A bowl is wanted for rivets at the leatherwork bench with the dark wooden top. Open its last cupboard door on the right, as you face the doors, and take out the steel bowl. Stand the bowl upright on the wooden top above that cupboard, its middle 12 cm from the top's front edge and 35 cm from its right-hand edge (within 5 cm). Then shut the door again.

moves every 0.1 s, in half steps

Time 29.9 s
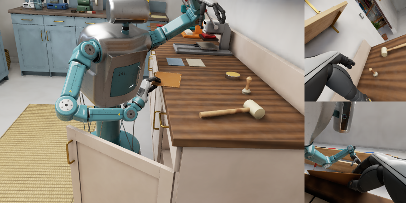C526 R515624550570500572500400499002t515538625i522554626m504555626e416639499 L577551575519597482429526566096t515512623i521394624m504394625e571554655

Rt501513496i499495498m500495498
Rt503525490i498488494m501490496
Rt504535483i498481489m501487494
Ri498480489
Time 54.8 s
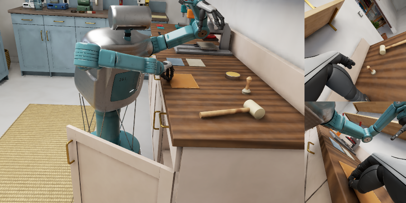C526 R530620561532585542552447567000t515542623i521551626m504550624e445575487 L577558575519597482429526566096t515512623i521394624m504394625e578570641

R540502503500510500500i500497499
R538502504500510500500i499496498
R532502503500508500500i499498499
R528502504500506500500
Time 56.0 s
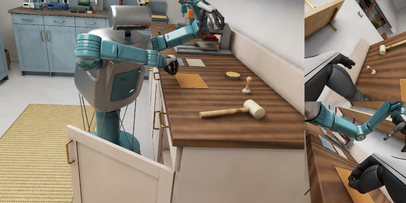C526 R534613561536585539557447563000t514541623i522551625m505550625e445568491 L577558575519597482429526566096t515512623i521394624m504394625e578570641

hold
R496500498
R477490492503498500500t500495501i500504501m499506501
R452484483506496498500t500484502i501517502m499513501
R431492474509494498500t500477501i500522501m500522501
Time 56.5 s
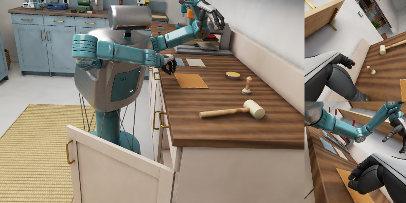C526 R530611560536584541556445562005t514536624i522557626m504556625e440569489 L577558575519597482429526566096t515512623i521394624m504394625e578570641

R417510469508492501500t500481500m500516500
R414536469508492504500i499511499m500513500
R418560471509494506500t501496500i499505499
R433580470509498508500m500504500
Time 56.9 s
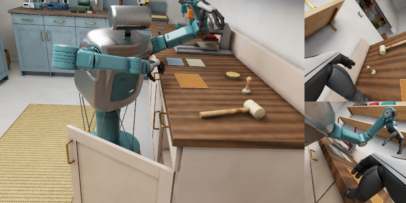C526 R512617554533581548554442561042t514518624i521575626m504575626e423578484 L577558575519597482429526566096t515512623i521394624m504394625e578570641

R452594469504502509500
R473602468502504509500
R490606467500508510500
R502606466498510511500
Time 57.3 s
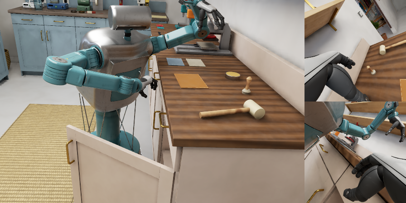C526 R505638547529582549560444557044t515517624i521576626m504576625e416591482 L577558575519597482429526566096t515512623i521394624m504394625e578570641

R508606467496512511500
R512606466494512512500
R514606465494514512500
R516604465493516510500
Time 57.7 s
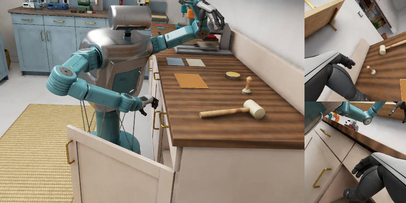C526 R507660540527586544569451553044t515517624i521576626m504576625e420600481 L577558575519597482429526566096t515512623i521394624m504394625e578570641

R516604465490516510500
R524602465490516510500
R532600466490518510500
R546592468490520507500
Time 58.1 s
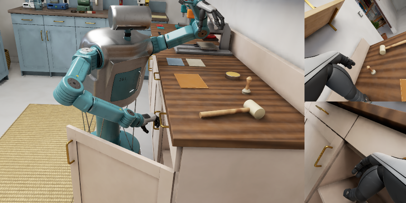C526 R512682532525590536578459547044t515517624i521576626m504576625e427611481 L577558575519597482429526566096t515512623i521394624m504394625e578570641

R560584467491520504500
R570578467491522504500
R577574470490524503500
R580568473488524501500
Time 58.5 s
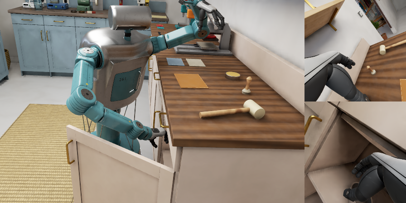C526 R526699525526593526586465537044t515517624i521576626m504576625e438622485 L577558575519597482429526566096t515512623i521394624m504394625e578570641

R580566473490524500500
R574560475490524500500
R563554478493522500500
R550544480493520500500
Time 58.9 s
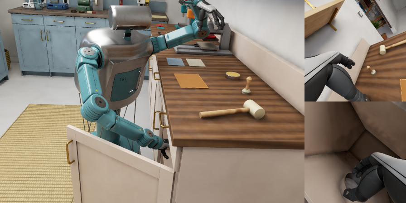C526 R541713520529594516591468525044t515517624i521576626m504576625e449634492 L577558575519597482429526566096t515512623i521394624m504394625e578570641

R536536485494518499500
R521520492
R506508495497504500500
hold
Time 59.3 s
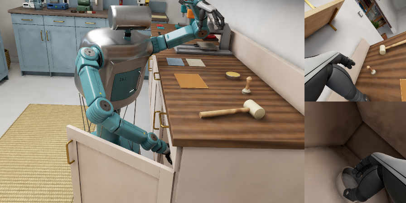C526 R546718517530595511593468518044t515517624i521576626m504576625e452638496 L577558575519597482429526566096t515512623i521394624m504394625e578570641

hold
hold
R508510494499506498500t500503500i500498500m500499500
R515524486498512497500t500508499i500495499m500497499
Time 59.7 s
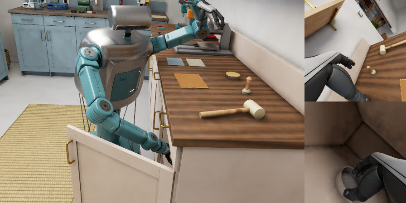C526 R547718517531595510593468517043t515518624i521576626m504576625e452639497 L577558575519597482429526566096t515512623i521394624m504394625e578570641

R517534482498514497500t500503500i500498500m500499500
R517536480498516497500t500499500m500499500
R517540480496518495500
R515542484498516497500
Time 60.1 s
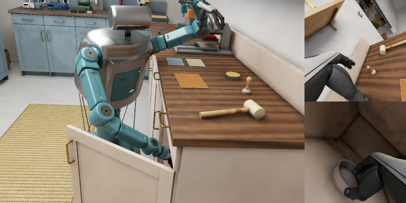C526 R551726513534594505594466507039t515520624i521574626m504574625e453648504 L577558575519597482429526566096t515512623i521394624m504394625e578570641

R514540489497512500500
R516532495497506500500
R516528501497504500500
R512522503
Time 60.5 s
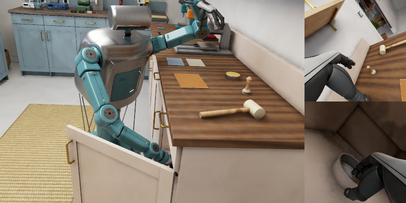C526 R554733511534594502594466502039t515520624i521574626m504574625e457654513 L577558575519597482429526566096t515512623i521394624m504394625e578570641

R507512502498502501500
R503504500
hold
hold
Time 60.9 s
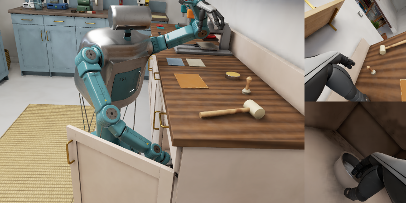C526 R555735512534594501594466501039t515520624i521574626m504574625e459655515 L577558575519597482429526566096t515512623i521394624m504394625e578570641

hold
Rt500505500i500494500m500495500
hold
Ri500494500m500495500
Rt500504500i500494500m500495500
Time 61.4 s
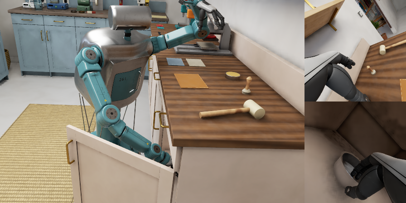C526 R555735511534594501594466501029t515524624i521567626m504569625e459655515 L577558575519597482429526566096t515512623i521394624m504394625e578570641

Rt500504500i500494500m500495500
Rt500504500i500494500m500495500
Rt500504500i500494500m500495500
Rt500504500i500494500m500495500
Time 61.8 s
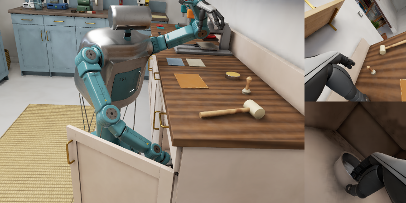C526 R555735511534594501594466501017t515529624i521560626m504562625e459655515 L577558575519597482429526566096t515512623i521394624m504394625e578570641

Rt500504500i500493500m500495500
Rt500504500i500493500m500495500
Rt500505500i500493499m500495500
Rt500505500i500497499m500495500
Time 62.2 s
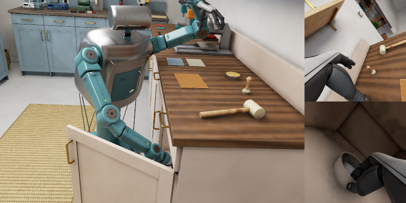C526 R555735511534594501594466501005t516534624i521553626m504556625e459655515 L577558575519597482429526566096t515512623i521394624m504394625e578570641

Rt500505500m500495500
Rm500495500
Rt501511496i499491497m500497498
Rt502522490i498482492m500494495
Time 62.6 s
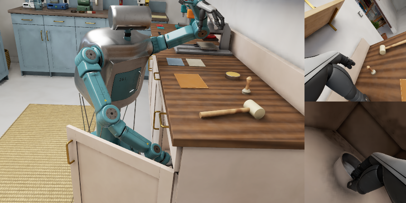C526 R555735511534594501594466501000t516537624i521552626m504552625e459655515 L577558575519597482429526566096t515512623i521394624m504394625e578570641

Rt504531484i498477488m501491494
Rt503529485
Rt503529485i496477488
Rt503529486m500491495
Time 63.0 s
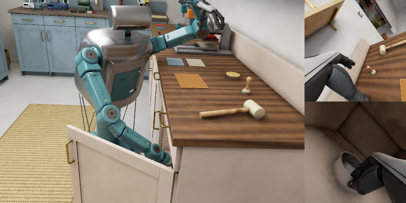C526 R555735511534594501594466501000t516539623i521551625m505552624e459655515 L577558575519597482429526566096t515512623i521394624m504394625e578570641

R502492499499500498500
R505482496499498496500
R506474495
R509470496501498494500
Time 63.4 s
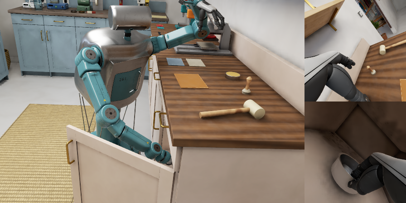C526 R556731511535593501593465502000t515539623i522551625m504552625e458654513 L577558575519597482429526566096t515512623i521394624m504394625e578570641

R508474497501498494500
hold
hold
hold
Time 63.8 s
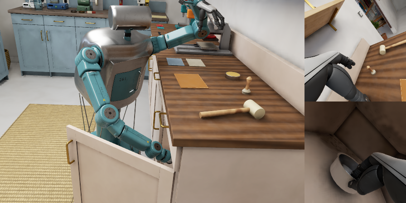C526 R556729510537593501593463503000t515539623i522551625m504553625e457653512 L577558575519597482429526566096t515512623i521394624m504394625e578570641

R504480505501494494500
R508462507503488490500
R506452511503484490500
R500454517504480492500
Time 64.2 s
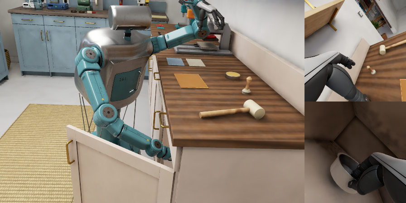C526 R558722513541591506590458511000t515539623i522551625m504553625e456651508 L577558575519597482429526566096t515512623i521394624m504394625e578570641

R492452523502476493500
R486452528501472494500
R474450532502470496500
R462450533503466498500t506529486
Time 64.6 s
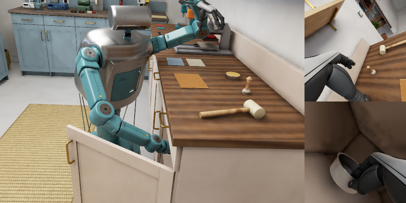C526 R554712519542589515585455528000t515539623i522551625m504553625e453644501 L577558575519597482429526566096t515512623i521394624m504394625e578570641

R446450531502464499500
R430452527500462500500
R415454523500462500500
R404456519501462502500
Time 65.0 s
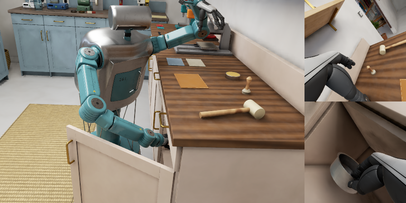C526 R538702525536590525575456549000t515539623i522551625m504553625e446634491 L577558575519597482429526566096t515512623i521394624m504394625e578570641

R401452511503464500500
R403446507504466499500
R407438502504468499500
R410434497503468500500
